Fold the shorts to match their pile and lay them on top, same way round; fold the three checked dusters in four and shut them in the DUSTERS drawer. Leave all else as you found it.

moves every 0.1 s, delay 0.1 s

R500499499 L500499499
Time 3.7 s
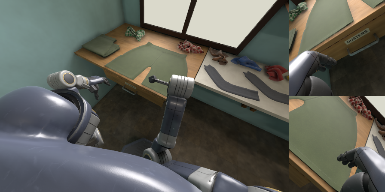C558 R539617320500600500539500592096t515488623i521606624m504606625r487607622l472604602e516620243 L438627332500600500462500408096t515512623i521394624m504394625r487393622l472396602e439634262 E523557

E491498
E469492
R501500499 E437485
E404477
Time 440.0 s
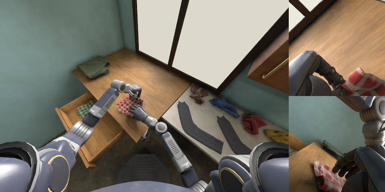C552 R482659326447571546446430546036t515521624i521572625m504573625r487573621l472575609e559637224 L490656362504600504430506429000t515467624i524452625m507453625r490457556l478458551e427622279 E500552

R501499496496500495500
R502499495495500493500
R502500495494500493500t500497500
R502501495493500493500
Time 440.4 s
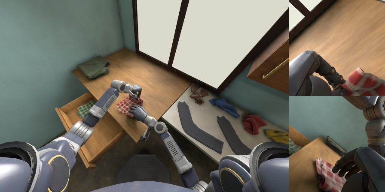C552 R482660325452577541441437550035t514522625i521572625m504573625r487573621l472575609e559637224 L490656362504600504430506429000t515467624i524452625m507453625r490457556l478458551e427622279 E500552

R502501496494500494500
R502500498497500496500
R502500498499500498500t500496500
Rt500496500
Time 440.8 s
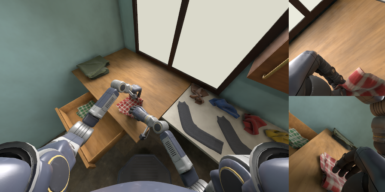C552 R483660323459584535436446555035t515522624i521572625m504573625r487573621l472575609e559638225 L490656362504600504430506429000t515467624i524452625m507453625r490457556l478458551e427622279 E500552

hold
hold
R500501500t500502500i500496500m500495500r500496500l500495500
Rt500504500i500495500r500495500l500494500
R499501500i500495500m500495500l500494500
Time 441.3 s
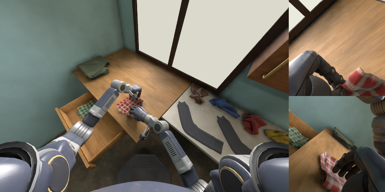C552 R484660323460585535436447555035t515522624i521572625m504572625r487573621l472575609e558638225 L490656362504600504430506429000t515467624i524452625m507453625r490457556l478458551e427622279 E500552

R499501500500500500500t500503500i500495500m500495500r500495500l500495500
R499501500t500503500i500495500m500495500r500495500l500495500
Rt500503500i500495500m500495500r500495500l500495500
R500501499t500503501i500494500m500494500r500495500l500495500
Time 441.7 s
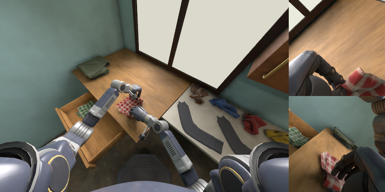C552 R483661323460585535436447555023t515527624i521565626m504565626r487566621l472567609e558638225 L490656362504600504430506429000t515467624i524452625m507453625r490457556l478458551e427622279 E500552

R500501499t500503501i500494500m500494500r500495500l500495500
R500501500t500504500i500494500m500494500r500495500l500496500
R499501500t500505500i500494500m500494500r500495500l500495500
R499501500t500505500i500494500m500494500r500495500l500496500
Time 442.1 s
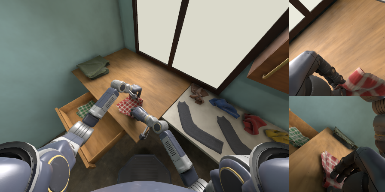C552 R483661323460585535436447555012t515531625i521558626m504558626r487560621l472561609e558638226 L490656362504600504430506429000t515467624i524452625m507453625r490457556l478458551e427622279 E500552

R500501499t500505500i500494500m500494500r500495500l500496500
R500501499t500505500i500493499m500494500r500495500l500495500
Rt500506499i500493498m500494499r500495500
Rt500506500m500495499r500495500l500495500
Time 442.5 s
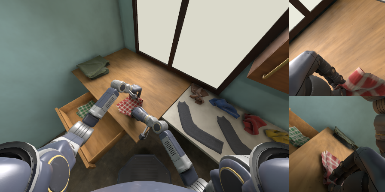C552 R483662324460585535436447555001t515536625i522552626m504551626r487554622l472556609e559638226 L490656362504600504430506429000t515467624i524452625m507453625r490457556l478458551e427622279 E500552

R500500500r500495500l500495500
Rt502515495i498490497m501495498r500496500
Rt504529486i497482492m502490495
Rt506539478i496476488m502487493
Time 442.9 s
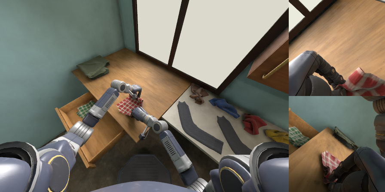C552 R483662324460585535436447555000t515538625i522551626m503549626r487548622l472550609e559638226 L490656362504600504430506429000t515467624i524452625m507453625r490457556l478458551e427622279 E500552

hold
hold
Rt506538479
R500500499
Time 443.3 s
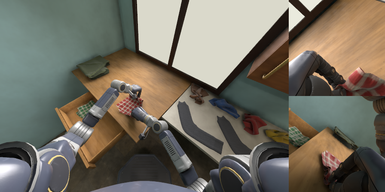C552 R483662324460585535436447555000t514539624i522549625m503548626r487547622l472549609e559638226 L490656362504600504430506429000t515467624i524452625m507453625r490457556l478458551e427622279 E500552

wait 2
R500498500
R501495500
R501491501
R501488502
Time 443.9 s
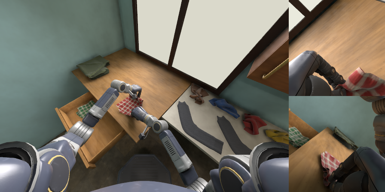C552 R483661324460585534436447555000t513540624i522549625m503548626r487547622l472549609e559638226 L490656362504600504430506429000t515467624i524452625m507453625r490457556l478458551e427622279 E500552

R500487502
R500487502
R501488502
R501488502
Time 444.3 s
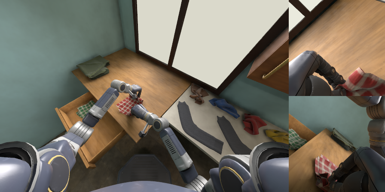C552 R483655325460585535436447555000t513540624i522549625m503548626r487547622l472549609e558638228 L490656362504600504430506429000t515467624i524452625m507453625r490457556l478458551e427622279 E500552

R500490501
R500493500
R500496500
hold
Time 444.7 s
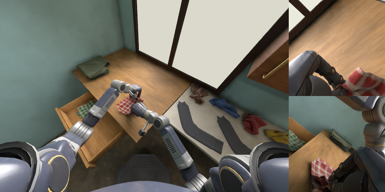C552 R483652326460585535436447555000t513540624i522549625m503548626r487547622l472549609e558638229 L490656362504600504430506429000t515467624i524452625m507453625r490457556l478458551e427622279 E500552

hold
hold
R502496500500499500500 L498493500500497500500
R504492500500497500500 L496487501501493500500
R506487501500495499500 L493480502501489500500
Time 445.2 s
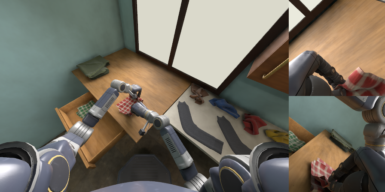C552 R483651326460585534435447555000t513540624i522549625m503548626r487547622l472549609e558638230 L489655362504600504431506428000t515467624i524452625m507453625r490457556l478458551e427622279 E500552

R507484502499493499500 L491475502501487500500
R508483503499493499500 L490472503501486500500
R508484503499493499500 L491472503500485499500
R508483503499493499500 L491473503500485499500
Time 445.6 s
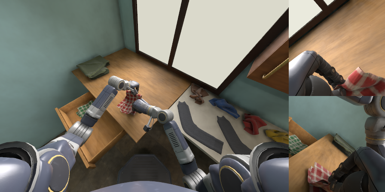C552 R486645327458586530430449549000t513540624i522549625m503548626r487547622l472549609e558639235 L485645364503600506446507416000t515467624i524452625m507453625r490457556l478458551e427622279 E500552

R508483503500493499500 L490473503501486500500
R507484505500493499500 L490474503501486500500
R505485508499493499500 L489477503501485500500
R503487513499493499500 L488482504500485500500e499492509
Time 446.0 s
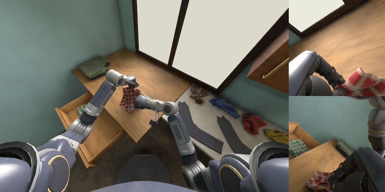C552 R489638329456587524424450541000t513540624i522548625m503548626r487547622l472549609e558639243 L481633366503600508467509406000t515467624i524452625m507453625r490457556l478458551e427620282 E500552

R502489517500493499500 L487486505500485500500
R502489519500493499500 L486488505500484501500
R501488518499493499500 L487488504500484501500
R501488518500493499500 L487487504500485500500
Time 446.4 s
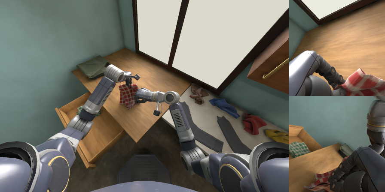C552 R490633336455588519419452533000t513540624i522548625m503548626r487547622l472549609e560637257 L475627368501600509490509401000t515467624i524452625m507453625r490457556l478458551e427617286 E500552

R501489518500493499500 L487487505500485500500
R501489518500493499500 L486488505500484501500
R501489518500493498500e505484532 L486487504500484501500
R502489518500493498500 L487487504500485500500
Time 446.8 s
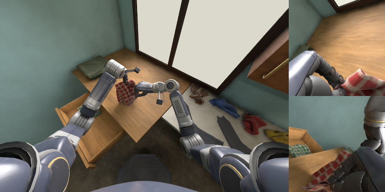C552 R490628344455588513415453524000t513540624i522548625m503548626r487547622l472549609e561631272 L468622370499600509515509401000t515467624i524453625m507453625r490457556l478458551e429614289 E500552

R502488518500493499500 L487487505500485500500
R501488517500493499500 L487488504500484500500
R501489518500493499500 L486487504500484500500
R501489518500493499500 L486487504500485501500e502486512
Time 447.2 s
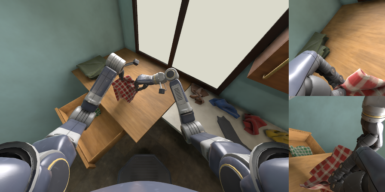C552 R491623352456590508412456514000t513540624i522548625m503549626r487547622l472549609e562623284 L462616373497600508538508408000t515467624i524453625m507453625r490457556l478458551e430610294 E500552

R501489517500494499500 L486488504500485501500
R500490513500495499500 L489490504500487500500
R500493509500496499500 L493492502500491500500
R501496504 L497495500
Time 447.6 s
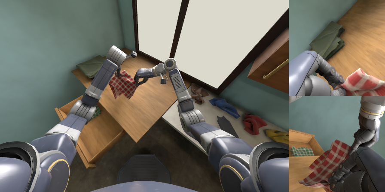C552 R491618360457590503410457506000t513540624i522548625m503549627r487547622l472549609e560614294 L456611375495600507558508419000t515467624i524453625m507453625r490457556l478458551e432604298 E500552

hold
hold
hold
L500500499
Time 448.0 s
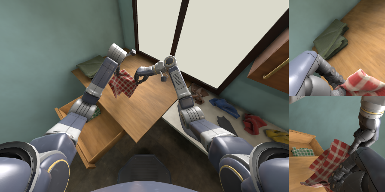C552 R491617361458591502410457504000t513540624i522548625m503549627r487547622l472549609e560612296 L455610375495600507560509421000t515467624i524453625m507453625r490457556l478458551e432603299 E500552

hold
hold
hold
hold
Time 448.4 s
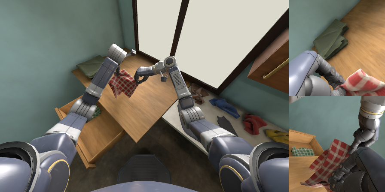C552 R491618361458591502410458504000t513540624i522548625m503549627r487547622l472549609e560612296 L455610375495600507560509421000t515467624i524453625m507453625r490457556l478458551e432603299 E500552

hold
hold
hold
hold
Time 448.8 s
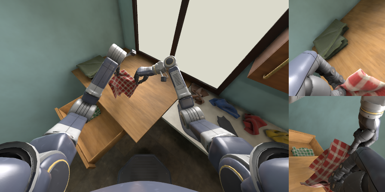C552 R491618361458591502410458504000t513540624i522548625m503549627r487547622l472549609e560612296 L455610375495600507560509421000t515467624i524453625m507453625r490457556l478458551e432603299 E500552

hold
hold
hold
hold
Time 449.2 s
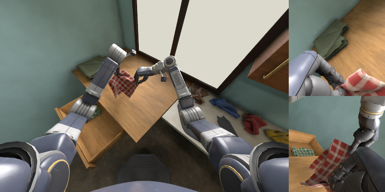C552 R491618361458591502410458504000t513540624i522548625m503549627r487547622l472549609e560612296 L455610375495600507560509421000t515467624i524453625m507453625r490457556l478458551e432603299 E500552

hold
hold
hold
hold
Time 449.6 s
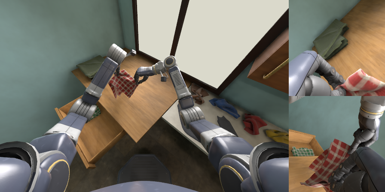C552 R491618361458591502410458504000t513540624i522548625m503549627r487547622l472549609e560612296 L455610375495600507560509421000t515467624i524453625m507453625r490457556l478458551e432603299 E500552

hold
hold
hold
hold
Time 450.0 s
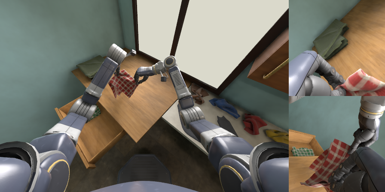C552 R491618361458591502410458504000t513540624i522548625m503549627r487547622l472549609e560612296 L455610375495600507560509421000t515467624i524453625m507453625r490457556l478458551e432603299 E500552

hold
hold
R503501497 L501504497500498500500
R506503495500501500500 L502509495500496500500
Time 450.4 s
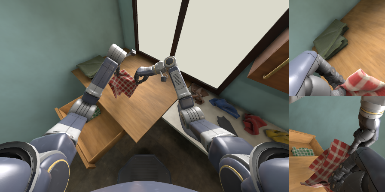C552 R491618361458591502410458504000t513540624i522548625m503549627r487547622l472549609e560612296 L455610375495600507560509421000t515467624i524453625m507453625r490457556l478458551e432603299 E500552

R509506493t507536480 L504514493500495500500
R511508491500502500500 L506518491500494500500
R512510491500503499500 L508520491500494500500
R514512493 L510518491500495500500
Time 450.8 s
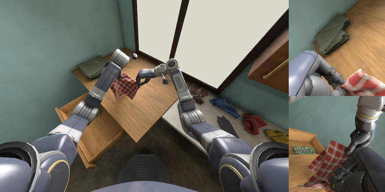C552 R495620359458591503410458506000t513541624i522548625m503549627r487547622l472549609e562616293 L457616373494600506566508425000t515467624i524453625m507453625r490457556l478458551e434607297 E500552

R515513494500502499500 L512517492500497500500
R515514495499503499500 L514517492500498500500
R515514496499503499500 L514517492500498500500
R515514496500503498500 L513516492500498500500
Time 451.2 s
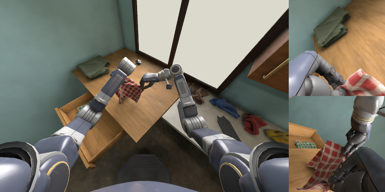C552 R501626357459591504409459510000t513541624i522548625m503549627r487547622l472549609e564621287 L462625369494600506570508429000t515467624i524453625m507453625r490457556l478458551e437611295 E500552

R515514496500503498500 L514516492500498500500e506504497
R515514496500502498500 L514516492
R515514496500502498500 L514516492500498500500
R515515496500503499500 L514517492
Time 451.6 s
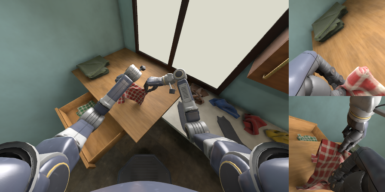C552 R508633356462592506409461514000t513541624i522548625m503549627r487547622l472549609e566624283 L468632366494600506572509431000t515467624i524453625m507453625r490457556l478458551e440614293 E500552

R516515497500503499500 L514516494500499500500
R516514498 L515515496
R517514499500501499500 L516515497
R517514500500502499500 L517515498
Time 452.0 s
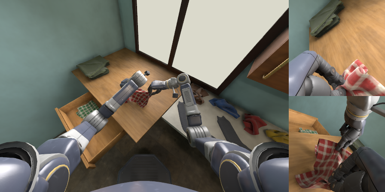C552 R515640355463593507409463517000t513541624i522548625m503549627r487547622l472549609e568627278 L475640364494600506573508432000t515467624i524453625m507453625r490457556l478458551e444617291 E500552

R518515500 L517514498
R517515499499501499500 L516514498
R517514499500502499500 L516515498
R517514500500502499500 L516515497
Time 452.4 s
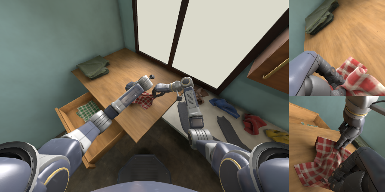C552 R522647355464593507409464519000t513541624i522548625m503549627r487547622l472549609e569628276 L483647364494600506573509432000t515467624i524453625m507453625r490457556l478458551e449617291 E500552

R517514500500502499500 L516514497
R517514500 L516514498
R517515500500501499500 L516515498
R517514500500502498500 L516514498
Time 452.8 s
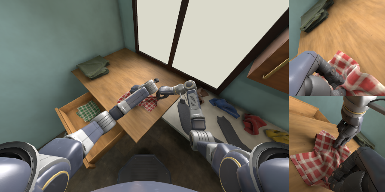C552 R530654356465593508409464522000t513541624i522548625m503549627r487547622l472549609e571629274 L490654363494600506573509432000t515467624i524453625m507453625r490457556l478458551e454617291 E500552

R513511499 L512511498
R509508499 L508507498
L504503498
R501500499
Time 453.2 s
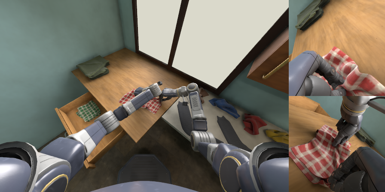C552 R536659356467594509409466523000t513541624i522548625m503549627r487547622l472549609e572629273 L496659363494600506573508432000t515467624i524453625m507453625r490457556l478458551e458617291 E500552

hold
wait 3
Lt504465484i494514493m498514491r500500501l500500501
Lt502484494i499497500m499498497r500501504l501502502
Lt500506499i500481501m500480500r500502508l501502507
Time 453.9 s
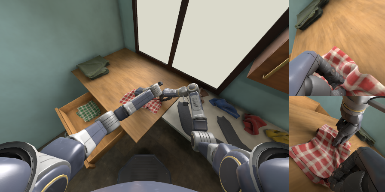C552 R537660356467594509409466523000t513541624i522548625m503549627r487547622l472549609e572629273 L497659363494600506573508432000t515467624i525453625m506453625r490457556l478458551e459617291 E500552

Lt499515500i500472501m500477500r500502505l501502507
Lt499521501i499476499m500477500
Lt499514501i499487499m500486500r500500502l500501503
Lt500505500m500494500r500500502
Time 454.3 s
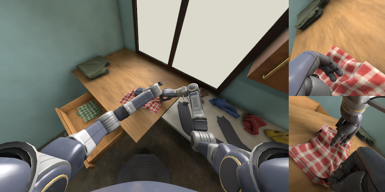C552 R537660356467594509409466523000t513541624i522548625m503549627r487547622l472549609e572629273 L496659363494600506573508432038t515480624i524426625m506428625r490459562l479461558e459617291 E500552

Lt500499500r500500502
Li500501500r500500502
Lr500500502
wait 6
L497492500500503500500e494498503
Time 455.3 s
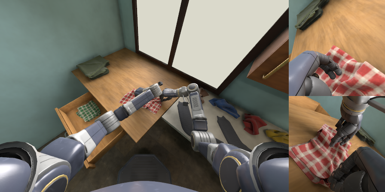C552 R537660356467594509409466523000t513541624i522548625m503549627r487547622l472549609e572629273 L496659363494600506573508432041t515481624i524425625m506424625r490460566l478461560e459617291 E500552

L495483501500508500500e487498503
L493473502501513500500e483500502
L491468502500516500500e480500501
L489472504500517500500e479501500
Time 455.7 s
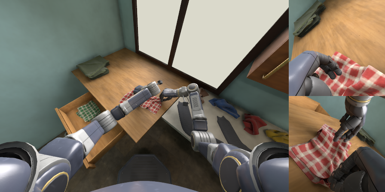C552 R537660356467594509409466523000t513541624i522548625m503549627r487547622l472549609e572629273 L495653363494600507565509424041t515481624i524425625m506424625r490460566l478461560e453617291 E500552

L487480506501517500500e478502498
L484489508501517500500
L482495508500517500500
L481498508500517500500
